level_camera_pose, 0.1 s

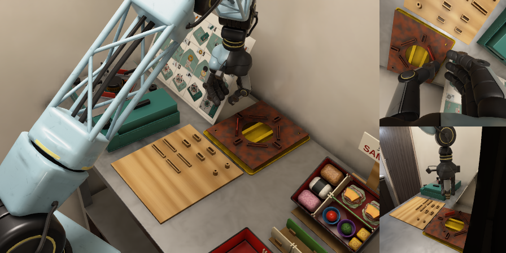R 115 825 1028, -3 100 1, -88 -3 47, 12, tips 0 -18 176, 30 16 178, 0 17 179, -30 16 178. Camera 969, 0 68 74, 100 -1 0
R529706507497600501412497547012t500500500i500500500m500500500r500500500

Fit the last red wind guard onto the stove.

R533707505497600500402497520012
